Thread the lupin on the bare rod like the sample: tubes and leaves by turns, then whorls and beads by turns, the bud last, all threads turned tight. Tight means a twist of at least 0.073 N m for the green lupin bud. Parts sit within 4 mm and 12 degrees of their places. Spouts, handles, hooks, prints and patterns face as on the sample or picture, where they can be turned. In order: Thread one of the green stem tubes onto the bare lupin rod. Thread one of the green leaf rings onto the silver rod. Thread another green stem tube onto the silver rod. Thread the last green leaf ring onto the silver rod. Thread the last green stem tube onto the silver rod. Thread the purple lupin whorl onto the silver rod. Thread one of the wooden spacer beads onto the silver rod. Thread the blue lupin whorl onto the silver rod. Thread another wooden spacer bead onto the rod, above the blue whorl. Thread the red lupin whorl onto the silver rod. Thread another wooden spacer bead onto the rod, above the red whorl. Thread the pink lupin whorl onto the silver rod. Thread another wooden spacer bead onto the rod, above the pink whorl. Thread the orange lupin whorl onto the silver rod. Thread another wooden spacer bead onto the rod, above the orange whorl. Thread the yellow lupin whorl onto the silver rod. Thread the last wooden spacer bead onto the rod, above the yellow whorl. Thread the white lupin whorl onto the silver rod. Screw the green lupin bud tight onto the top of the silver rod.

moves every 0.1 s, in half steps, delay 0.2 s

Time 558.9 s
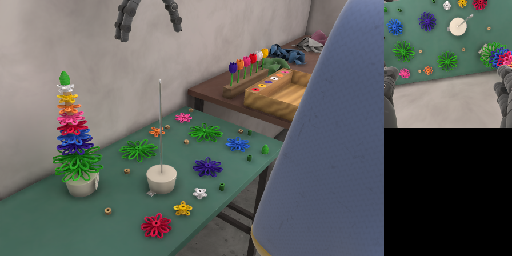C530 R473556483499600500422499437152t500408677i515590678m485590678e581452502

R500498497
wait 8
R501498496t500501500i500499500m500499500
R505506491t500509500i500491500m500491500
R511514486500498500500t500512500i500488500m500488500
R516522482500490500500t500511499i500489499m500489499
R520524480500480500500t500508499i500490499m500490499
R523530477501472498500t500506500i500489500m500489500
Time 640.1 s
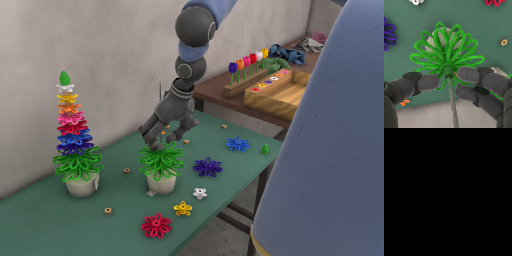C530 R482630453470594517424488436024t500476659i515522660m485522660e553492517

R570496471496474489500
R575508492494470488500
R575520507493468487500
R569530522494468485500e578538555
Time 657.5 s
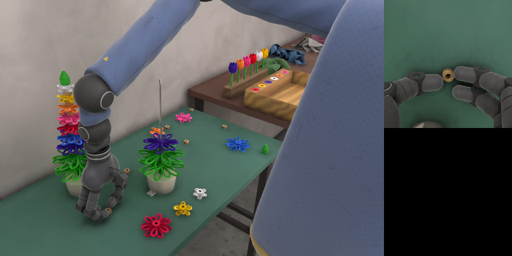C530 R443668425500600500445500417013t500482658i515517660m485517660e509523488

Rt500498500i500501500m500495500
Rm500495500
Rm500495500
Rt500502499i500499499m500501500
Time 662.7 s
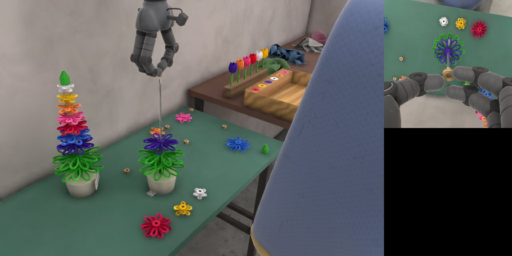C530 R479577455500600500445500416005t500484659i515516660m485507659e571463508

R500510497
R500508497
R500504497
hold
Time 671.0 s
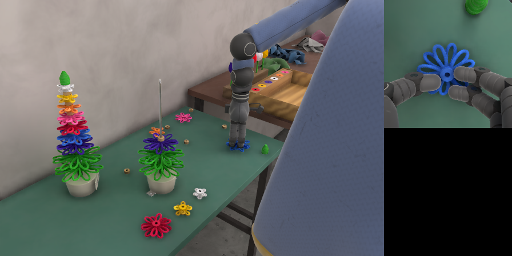C530 R544666516500600500488500401013t500478658i515517660m485511659e634529546

Rt500504499i500498500m500501500
Ri500498499
Rt500504499i500497499m500499499
Rt500504499
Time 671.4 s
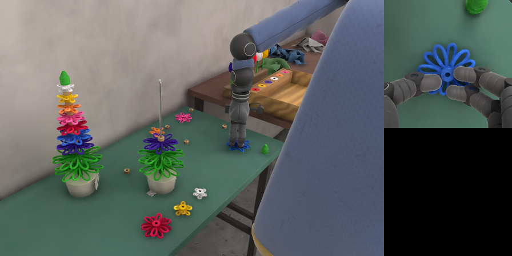C530 R544666516500600500488500401011t500480658i515517660m485509659e634529546

Rt500504499i500496499
Rt500505498i500495498m500498499
hold
R500494497t500506498i500493498m500498500
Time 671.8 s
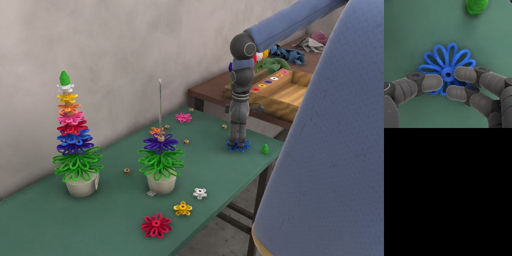C530 R545665516500600500488500401010t500481658i515518660m485508659e634529546

R500482497e504488498
R500458497e509474495
R498430496i500491496m500498499e520462493
R494408495e520452490
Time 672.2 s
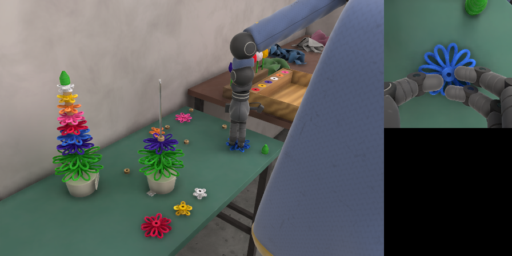C530 R545664516500600500488500401008t500482659i515518661m485506658e634528546

R489394491e514444488
R483392487e505442486
R479392481498504499500e497442485
R473392476498508499500e491442485
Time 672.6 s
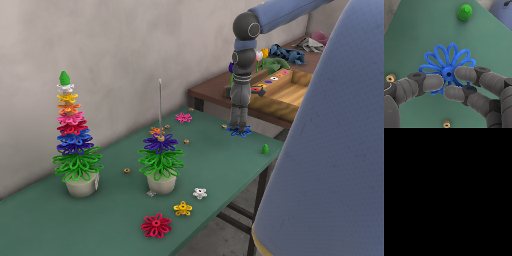C530 R544646515499600501488500401007t500482659i515518661m485505658e637517544

R468394473498512499500e482442484
R462398468500516497500
R457402464501516498500
R452408458500516500500e461448482
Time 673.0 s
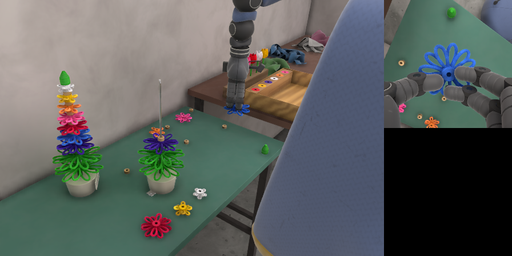C530 R538623510500600500483500402007t500482659i515518661m485505657e636503540

R448412453498516499500e455446480
R444416452498516499500e448428470
R439420448500514500500e443396449
R437424444500514500500e441396442
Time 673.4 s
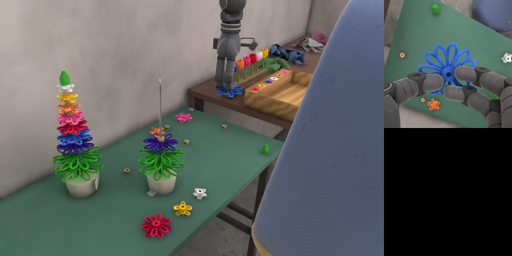C530 R528603501500600500470500404007t500482659i515518661m485505657e626491536

R434428442500516500500e441428455
R432434440500516500500e440454466
R432438440499516502500e439468471
R430442436499516502500e438470470
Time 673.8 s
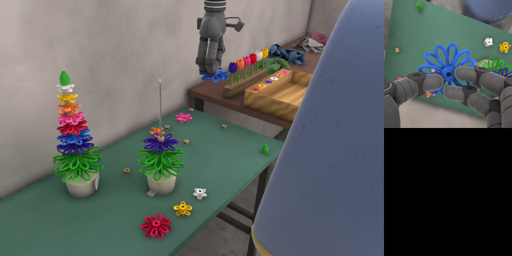C530 R515586489500600501460501409007t500482659i515518661m485505657e613470524

R427446434500514500500e430472466
R427456428500514500500e424478467
R425470424499516502500e422486467
R428486427499512502500e419494471
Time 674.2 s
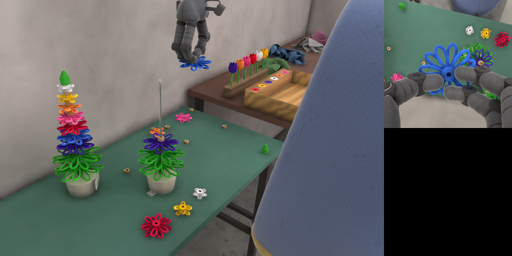C530 R500574476500600501449501414007t500482659i515518661m485505657e597461516

R434502432500506500500e421504475
R447506447e437508480
R465504463499502502500e461508488
R483500479
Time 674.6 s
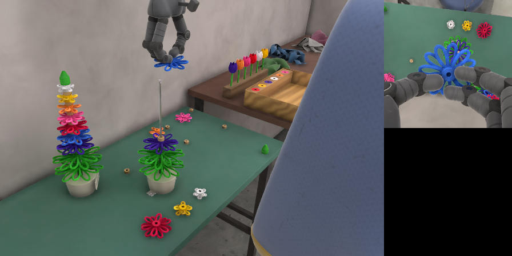C530 R484570460501600500442501419007t500482659i515518661m485505657e579458508

hold
hold
hold
hold
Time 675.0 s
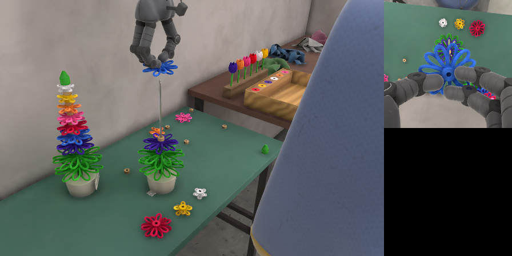C530 R479571455500600500441500419007t500482659i515518661m485505657e573459506

R496508495
R496518495
R497522498
R498518499
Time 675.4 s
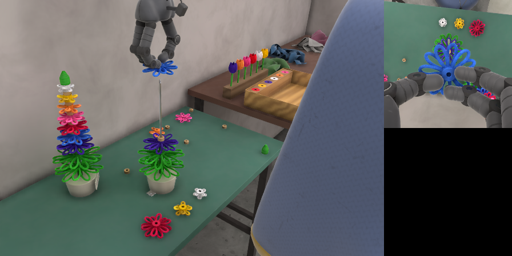C530 R479572455500600500441500419007t500482659i515518661m485505657e573460506

R501512496
R501510496
R501510496i500490495
R500510497
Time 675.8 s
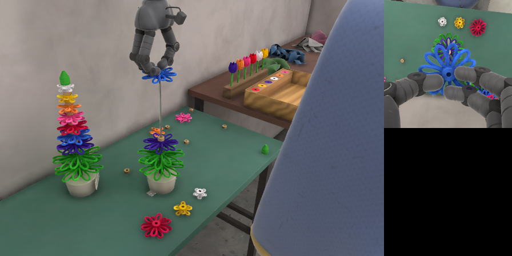C530 R479576455500600500441500419007t500482659i515518661m485505657e571462507

hold
hold
hold
R500508497500498500500
